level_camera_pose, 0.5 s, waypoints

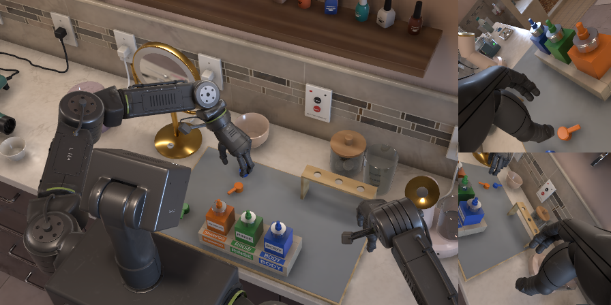R 203 1057 710, 0 100 1, -5 -1 100, 46, tips 12 10 104, 20 68 105, 5 69 106, -8 34 55, -18 33 50. L -61 1201 1018, 0 100 -1, -77 1 64, 46, tips 13 -10 105, 20 -68 105, 6 -69 106, -9 -34 54, -18 -33 49. Base. Camera 2192, -5 75 66, 100 6 0
R551764427500600501495499600046t500500500i500500500m500500500r500500500l500500500 L485800505500600499423501564046t500500500i500500500m500500500r500500500l500500500 B500500500

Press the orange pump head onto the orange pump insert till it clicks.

Ri501500500 L486815509500600500413500550046r500500501l501500500
